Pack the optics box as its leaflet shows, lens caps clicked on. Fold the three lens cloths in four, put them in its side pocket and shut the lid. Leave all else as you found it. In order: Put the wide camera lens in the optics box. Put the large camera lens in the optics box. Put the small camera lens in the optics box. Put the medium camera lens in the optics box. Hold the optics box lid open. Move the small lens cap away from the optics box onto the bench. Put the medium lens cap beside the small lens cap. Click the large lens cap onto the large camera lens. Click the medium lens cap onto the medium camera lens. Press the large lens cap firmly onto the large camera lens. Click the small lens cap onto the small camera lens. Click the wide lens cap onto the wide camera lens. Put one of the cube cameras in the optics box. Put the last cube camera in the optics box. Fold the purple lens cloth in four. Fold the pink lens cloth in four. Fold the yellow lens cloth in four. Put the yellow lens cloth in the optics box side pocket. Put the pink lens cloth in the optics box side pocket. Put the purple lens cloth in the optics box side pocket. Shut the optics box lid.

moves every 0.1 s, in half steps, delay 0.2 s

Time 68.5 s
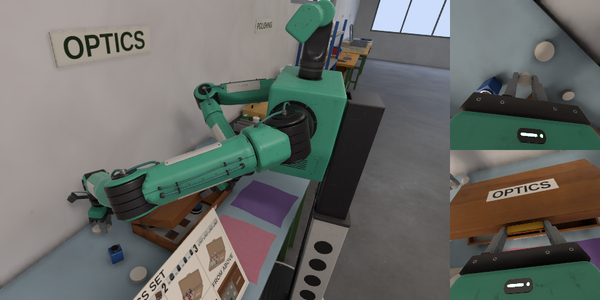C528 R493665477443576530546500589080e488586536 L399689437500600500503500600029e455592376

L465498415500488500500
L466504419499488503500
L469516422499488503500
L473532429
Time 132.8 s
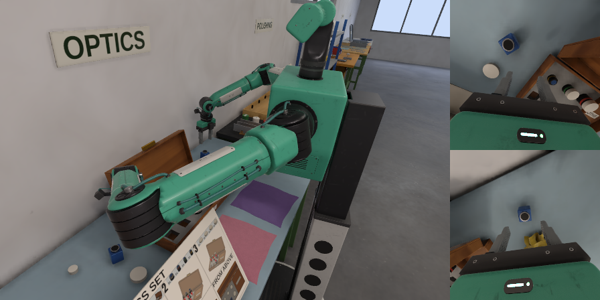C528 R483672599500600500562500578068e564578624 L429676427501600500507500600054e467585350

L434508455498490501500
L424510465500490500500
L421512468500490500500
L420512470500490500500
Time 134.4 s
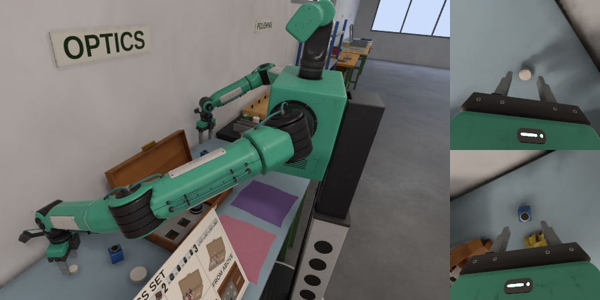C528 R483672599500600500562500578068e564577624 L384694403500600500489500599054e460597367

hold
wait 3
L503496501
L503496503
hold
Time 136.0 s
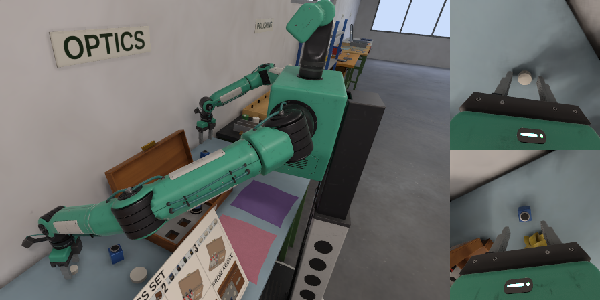C528 R483672599500600500562500578068e564577624 L384701403500600500489500599054e460600370

hold
L504498499500500500460
L502498499500500500460
L502498499502500499460
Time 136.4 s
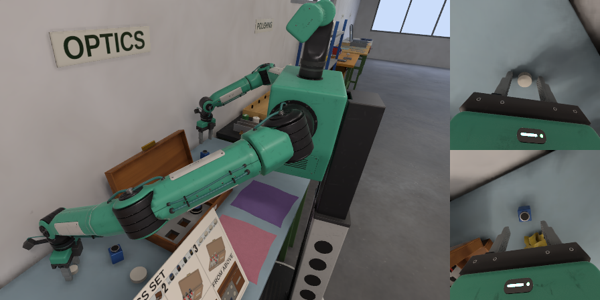C528 R483672599500600500562500578068e564577624 L384702403500600500489500599054e460601371

L502498499502500499471
hold
hold
L504470501e496480493
L506442500
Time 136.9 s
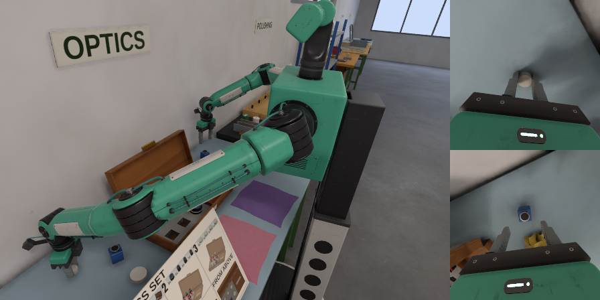C528 R483672599500600500562500578068e564577624 L384702403500600500489500599029e460601371

L511432501
L516440505
L523444507
L533452510
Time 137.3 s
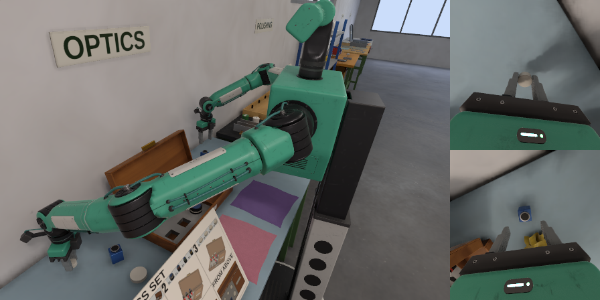C528 R483672599500600500562500578068e564577624 L385692403500600500489500599029e460595365

L548464515500504500500
L562474521500510500500
L572482526500512500500
L577488527499510498500
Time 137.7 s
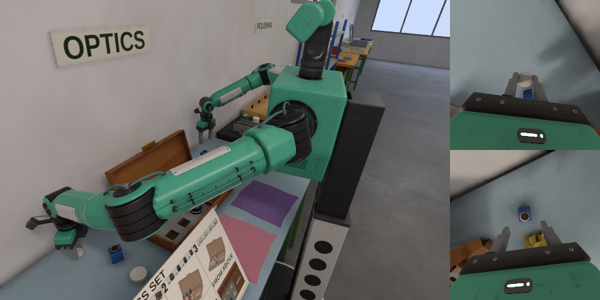C528 R483672599500600500562500578068e564577624 L392682406500600500490500600029e463589357

L579490528499510498500
L580490530500512500500
L577490533500512500500
L570492537501510497500
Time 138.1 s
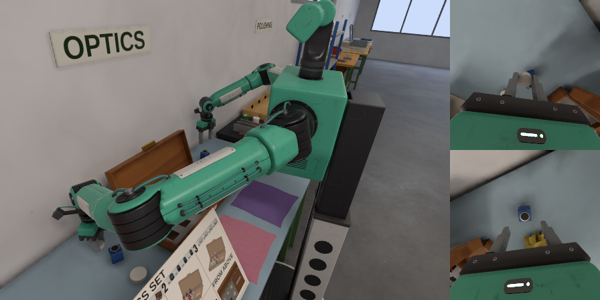C528 R483672599500600500562500578068e564577624 L408679412500600500498500600029e467586350

L558494546501510497500e491500511
L549496555500508500500e482500523
L543498564500506500500
L538498567500506500500
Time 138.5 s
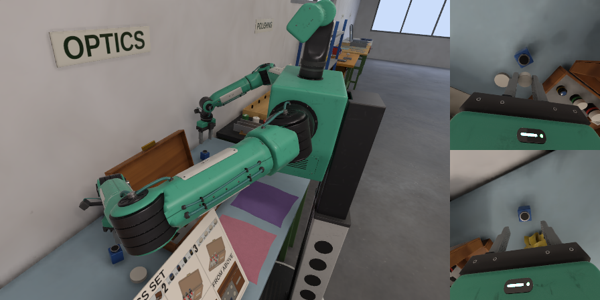C528 R484672599500600500562500578068e564578624 L423678420500600500507500600029e468585348

L535498566500506500500
L537500565500506500500
L535500564500504500500
L530500562502504499500
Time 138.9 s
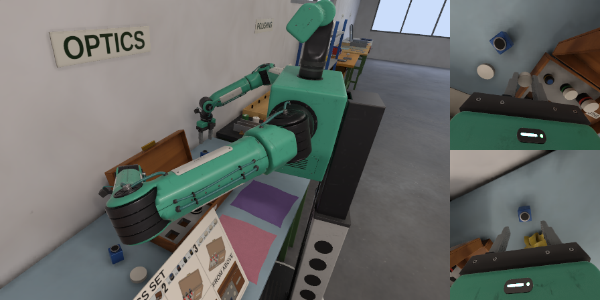C528 R483673599500600500562500578068e564578624 L432678435500600500512500599029e464587355

L524504557502504499500
L519506549
L510504528
hold
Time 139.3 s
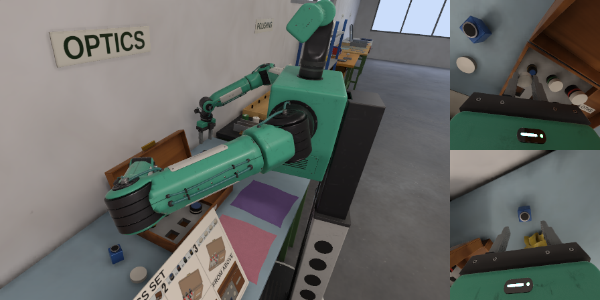C528 R483673599500600500562500578068e564578624 L438679449500600500515500599029e459591364

hold
hold
hold
hold
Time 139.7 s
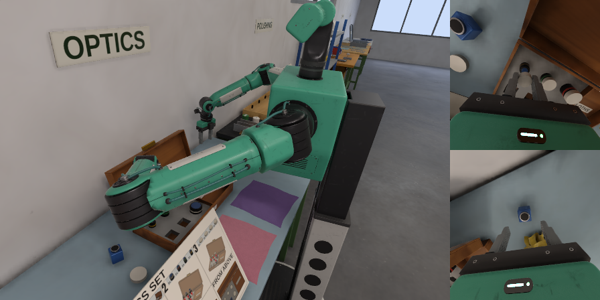C528 R483673599500600500562500578068e564578624 L439679453500600500515500599029e458592367

hold
hold
hold
L501498497
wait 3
L502522499
L504544499
L503544497
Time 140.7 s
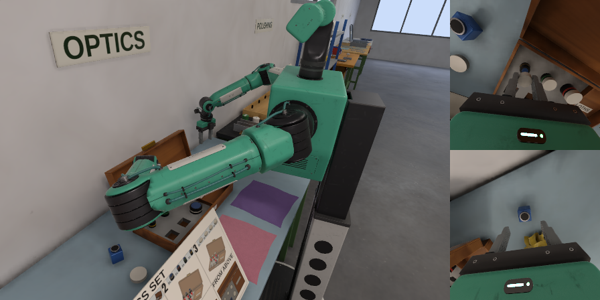C528 R483672599500600500562500578068e564578624 L439680453500600500515500599029e458592367

L501528497
L501512497
hold
hold
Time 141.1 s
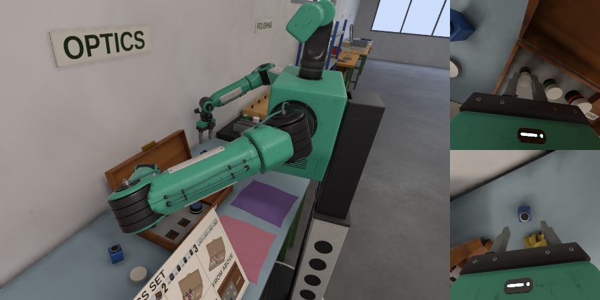C528 R483673599500600500562500578068e564578624 L439688453500600500515500599029e458596369

L502500499
hold
hold
hold
hold
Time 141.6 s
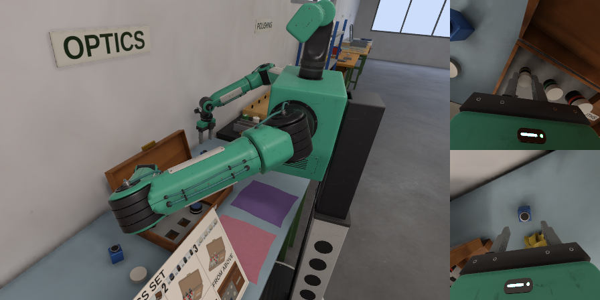C528 R483673599500600500562500578068e564578624 L439688453500600500515500599029e459596369

L503500501
L503504501
L502506499
L502508499
L502508499
L502508499500500500500
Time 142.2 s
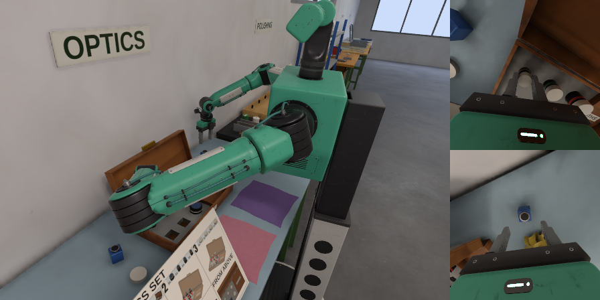C528 R483673599500600500562500578068e564578624 L439689453500600500515500599029e458597370

hold
hold
hold
hold
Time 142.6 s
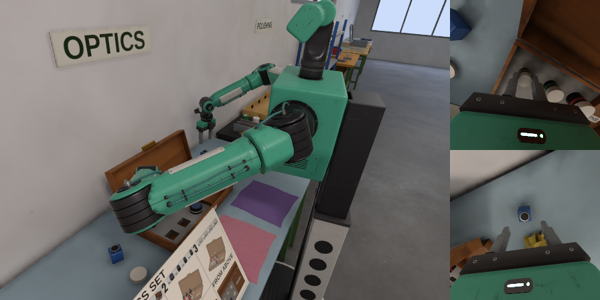C528 R483673599500600500562500578068e564578624 L439690453500600500515500599029e458597370

L501500497500500500510
L501496497
L501480497
L501464497
L501472497
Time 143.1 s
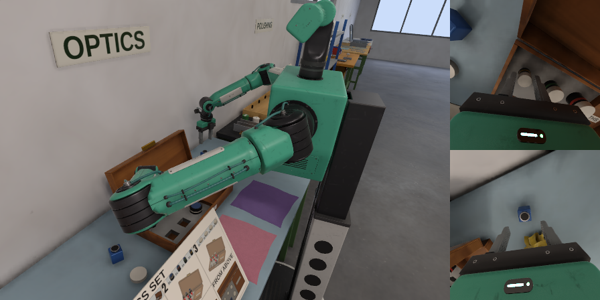C528 R483673599500600500562500578068e564578624 L439690453500600500515500599039e458597370

hold
hold
L502498499500500500461
hold
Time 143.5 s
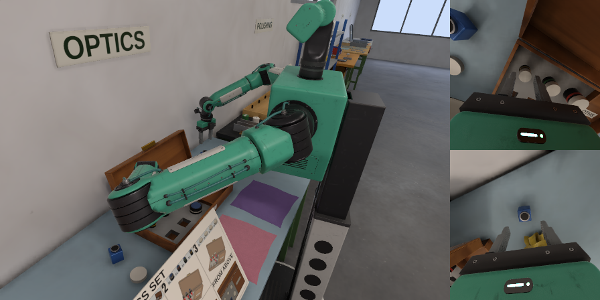C528 R484672599500600500562500578068e564578624 L439685453500600500515500599039e458595369

hold
L501498497
hold
hold
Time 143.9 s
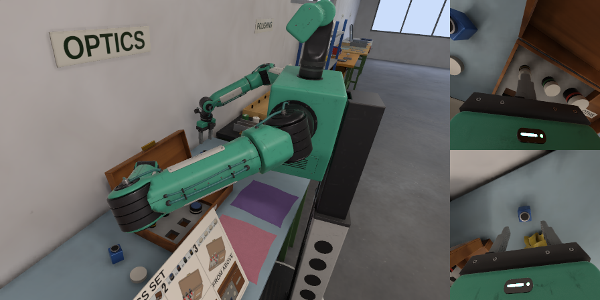C528 R483673599500600500562500578068e564578624 L439685453500600500515500599000e458595369

hold
L502506499e496498508
L502514499
L499510498
hold
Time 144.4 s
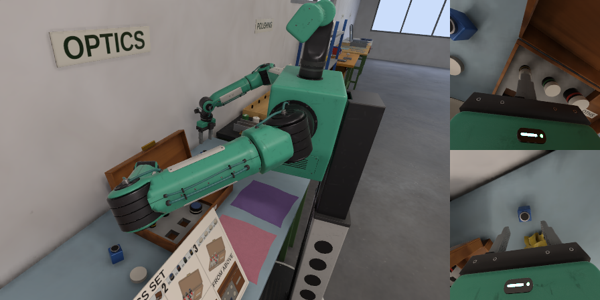C528 R483672599500600500562500578068e564577624 L439686453500600500515500599000e458594369

hold
L501516497
L501528497
L501528497
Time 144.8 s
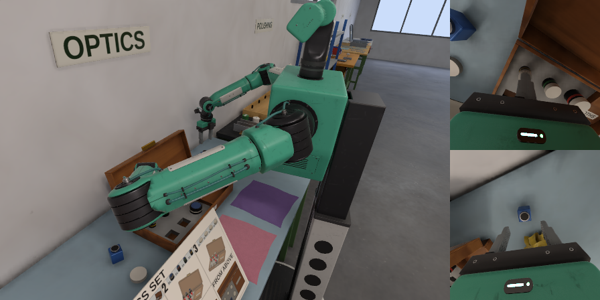C528 R484673599500600500562500578068e564577624 L439687453500600500515500599000e458595370

L501528497
hold
hold
hold
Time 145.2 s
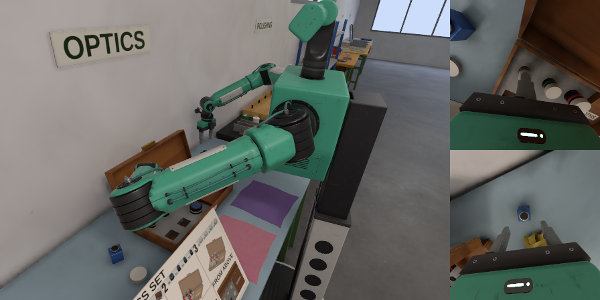C528 R484672599500600500562500578068e563578624 L439687453500600500515500599000e458595370

L502518495
L502508495
L503496497
L503488497501500502540
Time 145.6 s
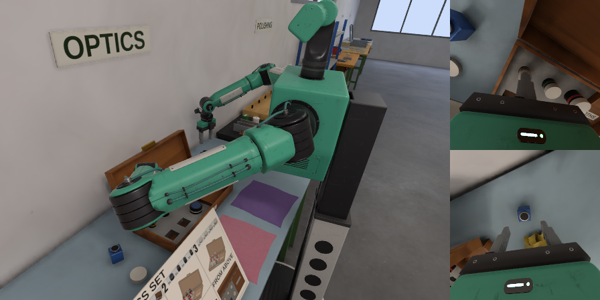C528 R484673599500600500562500578068e563578624 L439687453500600499515501599000e458595370

L504486499501500502540
L504492499500500500540
L502498499502500499523
hold
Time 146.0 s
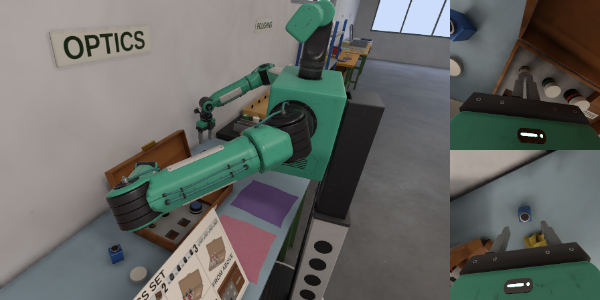C528 R483673599500600500562500578068e564578624 L439686453500600500515500599018e458594369

hold
L501500497
L501510497
L501522497
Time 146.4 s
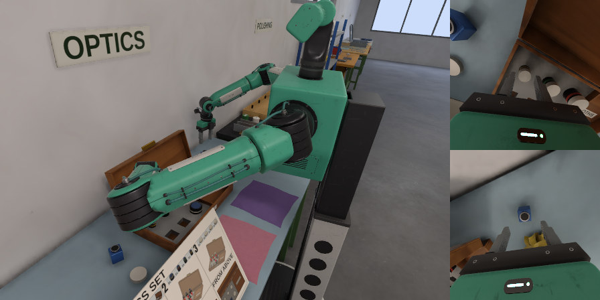C528 R483672599500600500562500578068e564577624 L439685453500600500515500599041e458594369

L502518499
hold
hold
L501498497500500500460
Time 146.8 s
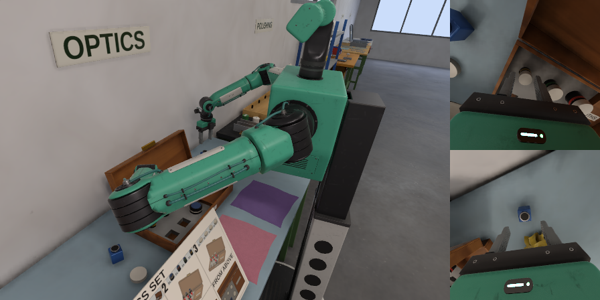C528 R483672599500600500562500578068e564577624 L439689453500600500515500599041e458596370

L501498497500500500460
L502498499500500500470
hold
hold
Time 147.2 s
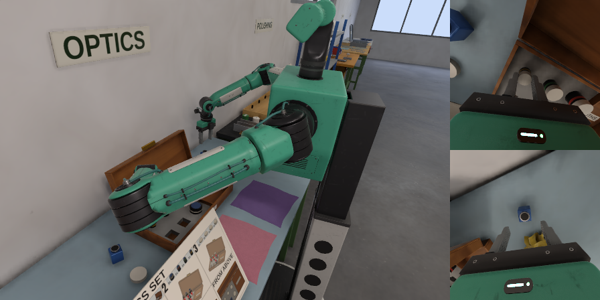C528 R483672599500600500562500578068e564577624 L439689453500600500515500599029e458596370

hold
L501492497
L501486497
L502488499
hold
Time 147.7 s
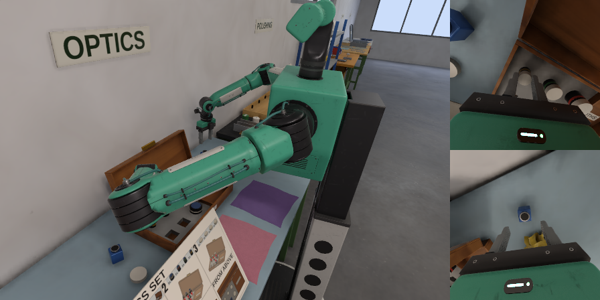C528 R483673599500600500562500578068e564577624 L439688453500600500515500599029e458596370

hold
hold
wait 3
L501506497
L501512497
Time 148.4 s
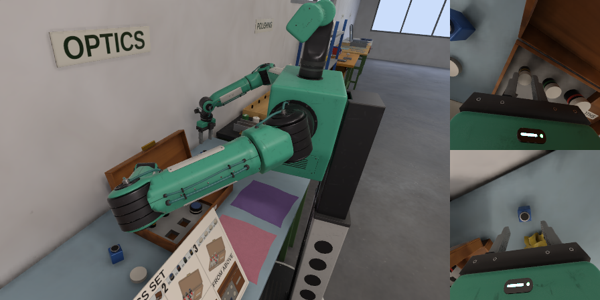C528 R483673599500600500562500578068e564577624 L439687453500600500515500599029e458595369

hold
L502502499501500502515
hold
hold
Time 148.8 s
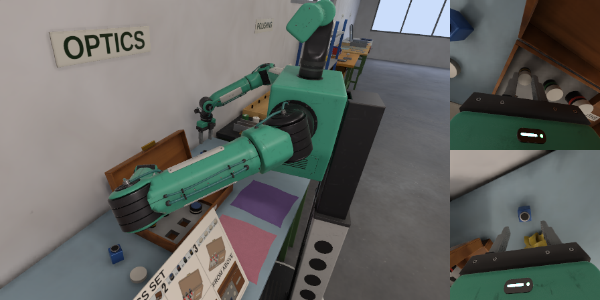C528 R483673599500600500562500578068e564577624 L439689453500600500515500599029e458596370

hold
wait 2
L504474486
L507454472500500500511
L509456452
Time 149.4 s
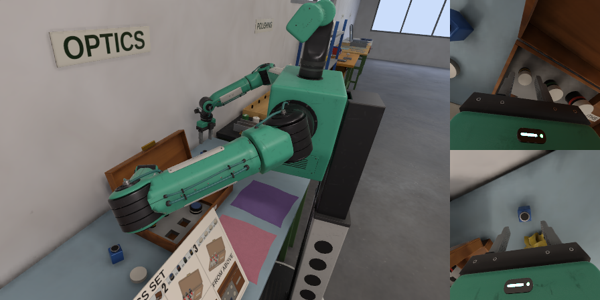C528 R483673599500600500562500578068e564577624 L439688453500600500515500599044e458596370

L511470435500500500517
L511484420
L508494413500500500504
L504502408
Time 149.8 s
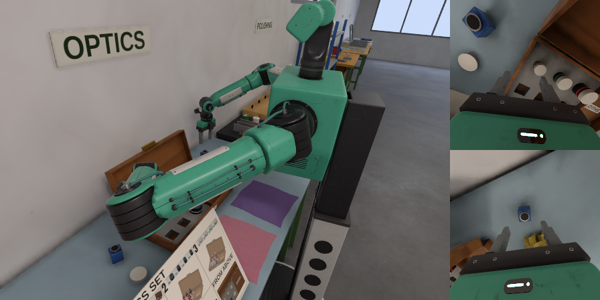C528 R484672599500600500562500578068e564577624 L441680441500600500515500599066e462590359

L501508409499500498504
L495512411e538480449
L493516412498500501505e536482456
L491522418e534492463
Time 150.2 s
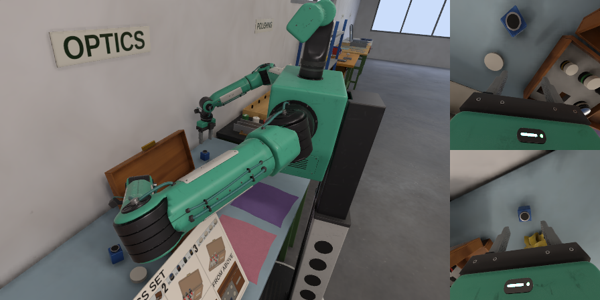C528 R484672599500600500562500578068e564577624 L442681421501600500515500599074e472587344

L494532426e525496474
L495546442
L495554460
L499536477
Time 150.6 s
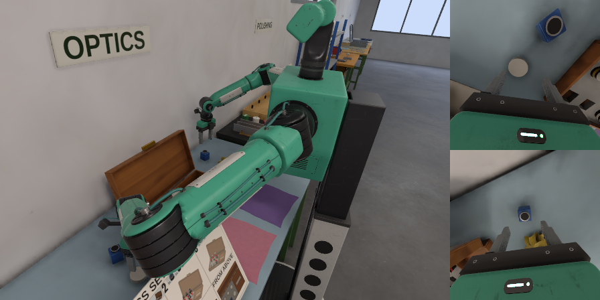C528 R484672599500600500562500578068e564578624 L440687404500600500515500599079e479584336

hold
L502498499
hold
hold
hold
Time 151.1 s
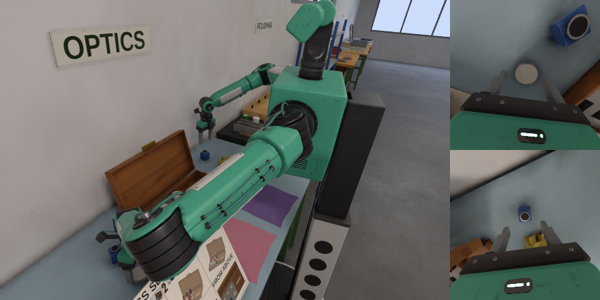C528 R483672599500600500562500578068e564578624 L439694400500600499515500599079e480586335

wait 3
L503498501
hold
L503498501
hold
hold
L503516503
L502532506
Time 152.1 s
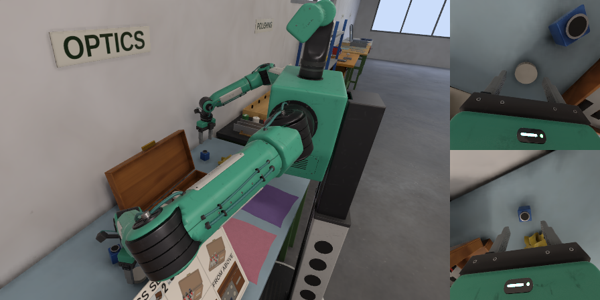C528 R483672599500600500562500578068e564578624 L439694400500600499515501599079e480586335

L501534504
L503526501
L502514499
hold
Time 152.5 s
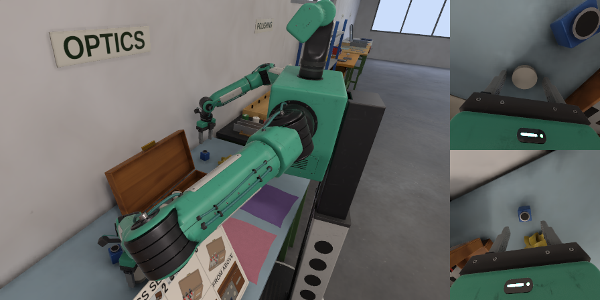C528 R483673599500600500562500578068e564578624 L440700401500600499515501599079e479589338

L504498499
L504498501500498500460
L502498499500498500460
L502498499500500500460
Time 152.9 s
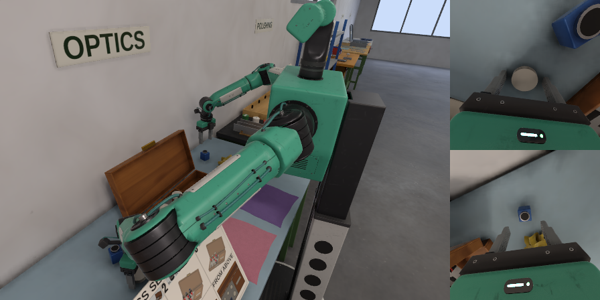C528 R483672599500600500562500578068e564578624 L440701401500600499515500599076e478589338

L502498499500502500490
L502498499501500502490
L502498499501500502490
hold
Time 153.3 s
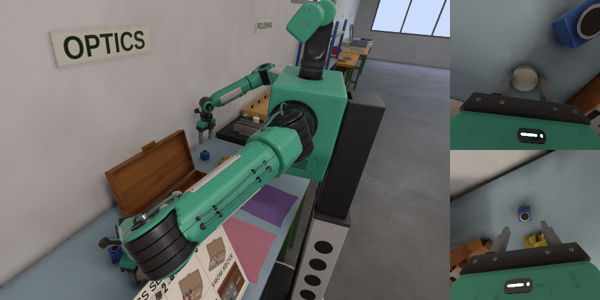C528 R483672599500600500562500578068e564578624 L440701401500600499515501599054e478589338

hold
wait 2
L501470504
L504440507
L508430512
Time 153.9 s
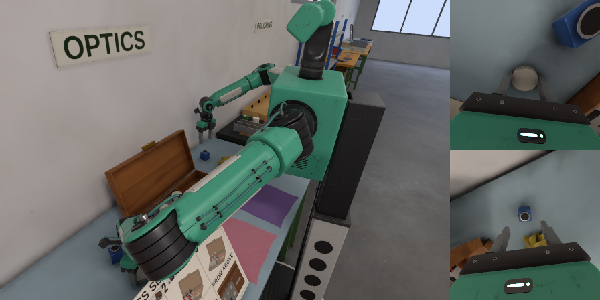C528 R483672599500600500562500578068e564578624 L440701401500600500515500599054e478589338

L512434517
L515440526
L519448538
L529460554499502498500
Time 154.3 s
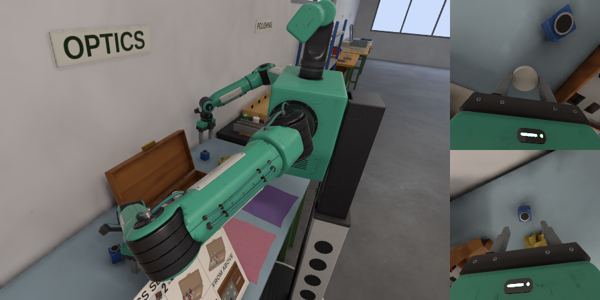C528 R484672599500600500562500578068e564578624 L441688404499600500515500599054e481584335

L537474565e470504529
L542486574500502500500e462506538
L547492581502504499500
L548494585
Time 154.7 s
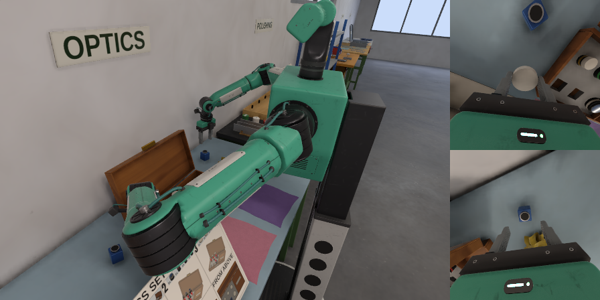C528 R483672599500600500562500578068e564578624 L447679415500600499516501599054e477584337

L548494585500504500500
L547494583500504500500
L547492583
L548492585502504499500
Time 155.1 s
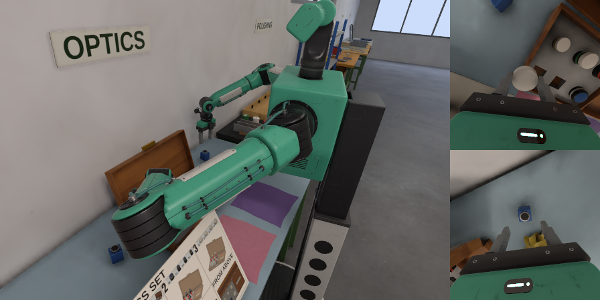C528 R483673599500600500562500578068e564577624 L456678434500600500518500598054e469588349

L547494583
L547494583500504500500
L547494583e467522589
L546496579500502500500e472520590
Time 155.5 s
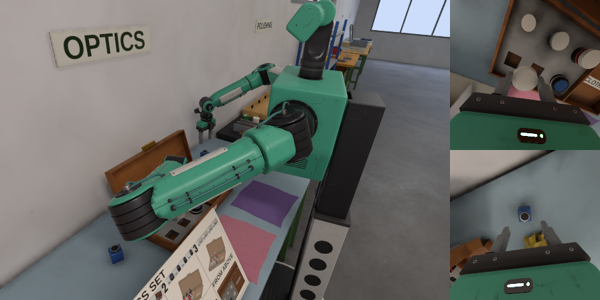C528 R483673599500600500562500578068e564577624 L466677453500600500521500598054e460594364

L542496574500504500500
L537498565
L532502557
L519502531
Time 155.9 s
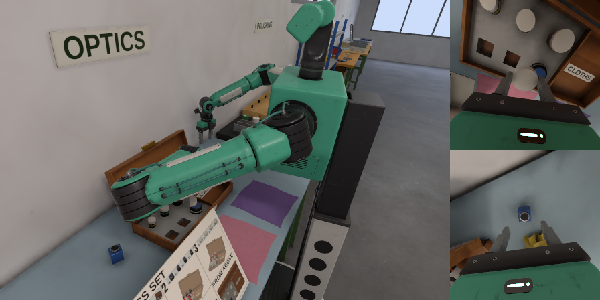C528 R483673599500600500562500578068e564578624 L476676471500600499523501597054e454599383

L507500508
hold
hold
L501498497
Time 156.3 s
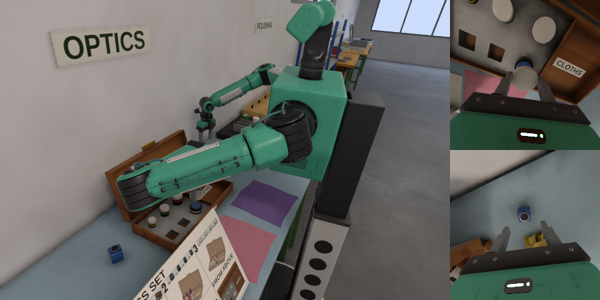C528 R484673599500600500562500578068e564578624 L480676479500600500524500597054e453602392

hold
hold
hold
hold
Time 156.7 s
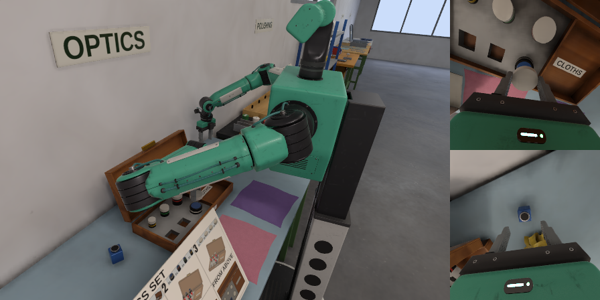C528 R483673599500600500562500578068e564578624 L480676479500600500524500597054e453602392

hold
L501500496
hold
L501498496
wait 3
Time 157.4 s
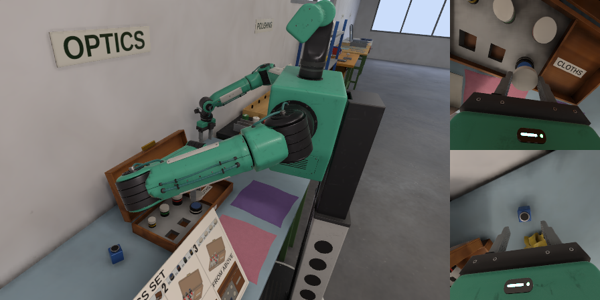C528 R484673599500600500562500578068e564578624 L480676479500600500524500597054e453602392

L501530496
L501556496
L501550496
L499532498
L501516497
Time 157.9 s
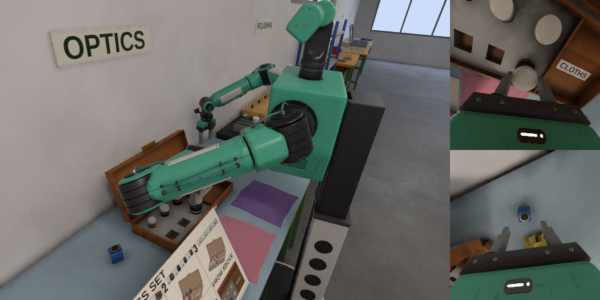C528 R484673599500600500562500578068e564578624 L480683478500600500524500597054e454605392

hold
hold
hold
hold
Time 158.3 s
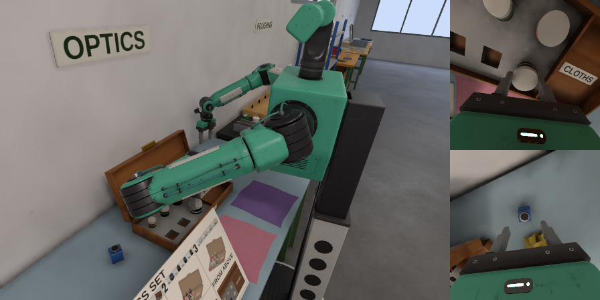C528 R484673599500600500562500578068e564578624 L480687478500600500524500597054e455607392

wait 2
L502500499
L503502501
L502506499
L501508497
L501508497
L501508497
